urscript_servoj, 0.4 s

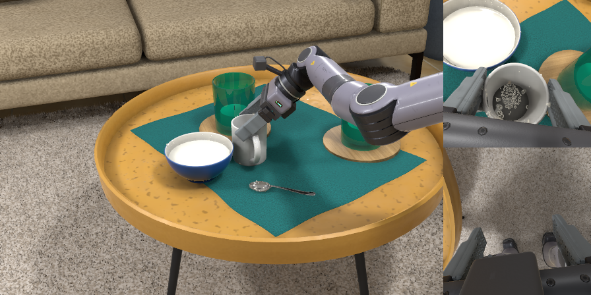R joints 95 5 -101 78 -83 80 -108, 454 7 570, 0 0 -100, 0 -100 0, 94. L joints 44 52 -42 66 17 -76 -101, 539 615 507, 26 67 -70, 93 -37 -1, 80. Torso joints 24. Camera -607 935 1135, 84 -19 -50, -25 -97 -4
servoj([1.6554, 0.0863, -1.7714, 1.3611, -1.4460, 1.4004, -1.8848]) # right
rq_move(0) # right
servoj([0.7741, 0.9030, -0.7326, 1.1559, 0.3037, -1.3193, -1.7685]) # left
rq_move(39) # left
set_torso([0.024])

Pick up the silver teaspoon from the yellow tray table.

servoj([0.7756, 0.9018, -0.7332, 1.1536, 0.3041, -1.3205, -1.7707]) # left
rq_move(1) # left
